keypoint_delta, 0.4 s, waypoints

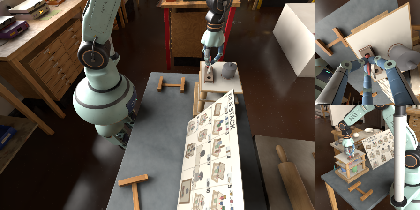R 205 465 645, 1 100 -5, 40 -5 -91, 2, tips 0 -7 146, 10 6 146, -8 5 147. Base. Camera 705, -7 76 65, 100 9 0

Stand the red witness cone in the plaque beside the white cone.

R500510500502500496498501504t500507497i487495493m512493493 B500500500
